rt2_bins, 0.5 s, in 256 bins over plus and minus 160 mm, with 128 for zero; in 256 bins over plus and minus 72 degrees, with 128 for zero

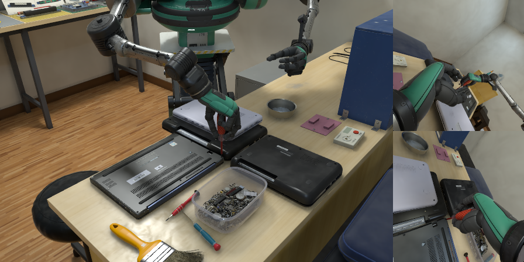R 584 3 97, 2 -3 -100, 10 99 -3, 10, tips 16 33 124, 24 58 125, 6 58 124, -10 43 56, -22 42 51. L 363 211 207, 37 -93 -2, -93 -36 -3, 42, tips 15 -18 124, 23 -75 126, 6 -75 125, -10 -40 66, -21 -39 60. Base. Camera 1373 -137 584, -85 8 -51, 11 99 -2

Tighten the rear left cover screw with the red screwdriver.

0 126 126 127 128 128 49 253 128 128 128 128 128 128 128 128 128 128 128 128 128 128 128 128 128 128 128 128 128 143 128 128 128 128 128 128 128 128 128 128 128 128 128 128 128 128 128 128
